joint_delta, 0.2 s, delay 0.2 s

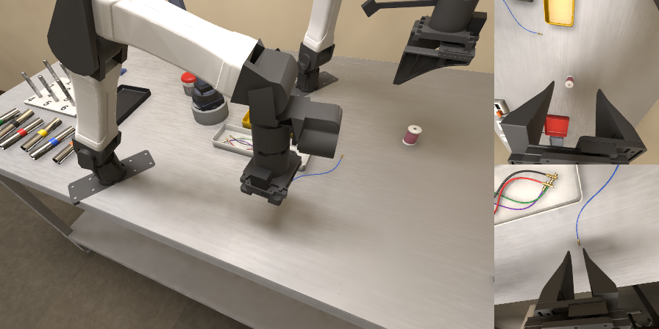R joints 40 30 84 67 90 100, 339 -5 47, -2 -1 -100, 86 50 -2, 22. L joints -5 9 85 86 89 24, 328 304 167, 0 -2 -100, -48 88 -2, 75. Camera 619 -213 478, -61 30 -74, 52 85 -9

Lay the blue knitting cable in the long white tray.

R444483461531500511508 L536503503497500461447
